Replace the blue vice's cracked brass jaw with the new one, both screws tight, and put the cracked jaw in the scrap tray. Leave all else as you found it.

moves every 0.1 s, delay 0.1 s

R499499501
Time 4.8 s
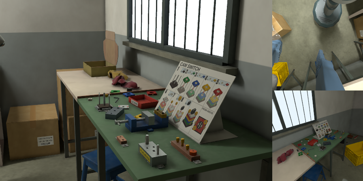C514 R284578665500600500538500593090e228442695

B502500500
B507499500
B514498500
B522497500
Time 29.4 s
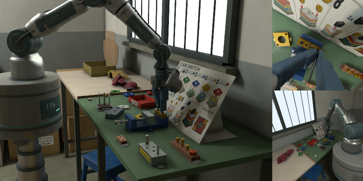C514 R533607572504600496561494421004e457482589

R499498500499499500500
hold
R499498500500500500500
R499498500501499499500
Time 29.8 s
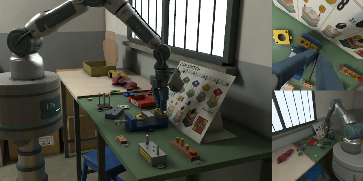C514 R533607572504600495562494422004e457482589

R499498500500493500500
R500498500500486500500
R500499500500474500500
R501499500500463500500
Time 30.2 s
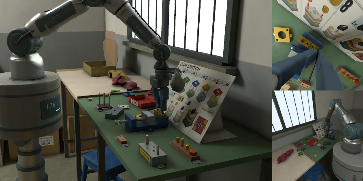C514 R533607572504600496572494431004e457482589

R501499500500457500500
R501499500500456500500
R501499500501456499500
R501499501500455499500
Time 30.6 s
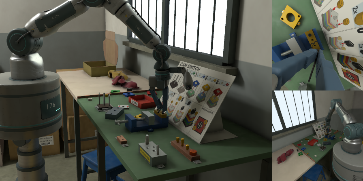C514 R534607572506600499599494486004e457482587

R501499501500455500500
R500499501500455500500
R500499502500455500500
R500499502500455499500
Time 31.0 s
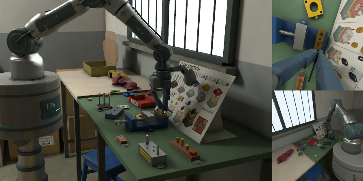C514 R534607572505600503587494549004e457483587

R499499502500456500500
R499499502501459500500
R499499501500468500500
R499498501500478500500
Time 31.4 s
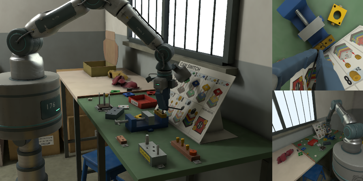C514 R535607573503600506543494590004e458485586

R499494500500489500500
R499490501
R498488504500504499500
R496491510500510500500
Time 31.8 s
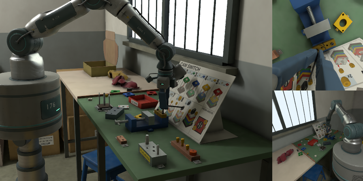C514 R535605574502600506530494595004e457483587

R494494517500517500500
R493495523500522500500
R493496521500520500500
R495497514500514500500
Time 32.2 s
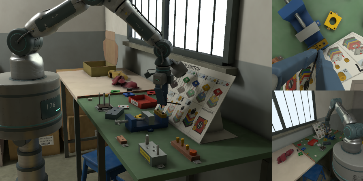C514 R532603581503600505553494584004e455479591

R497498506
hold
hold
R495502502500502500500
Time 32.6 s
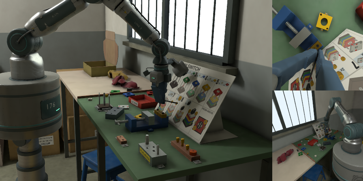C514 R532603584504600505560494580004e455478592

R492506505499503500500
R493508505
R496507503499501501500
R498505501
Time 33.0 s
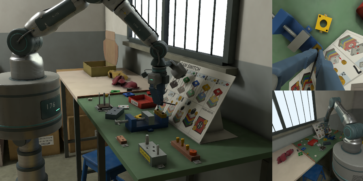C514 R530606585503600504562495578004e456479593

R499504500500499500500
R499501500500493499500
R499499500500486499500
R499498501500483500500
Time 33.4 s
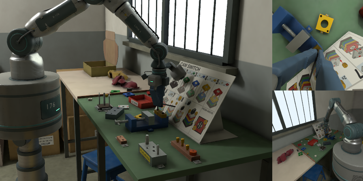C514 R530607586503600504555495584004e456479593

R499498500500483500500
R499498500500489500500
hold
hold
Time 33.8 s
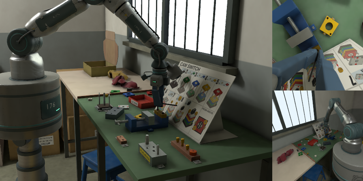C514 R530607586502600504540496591004e456480593

R499498500500493500500
R499498500500485500500
R499498501500473500500
R499498501500463500500
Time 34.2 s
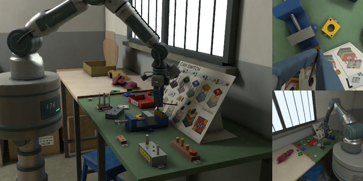C514 R529607586501600504520496598004e457480593

R498498502500457500500
R498498501500456500500
R498498501500455500500
R498498501501455500500
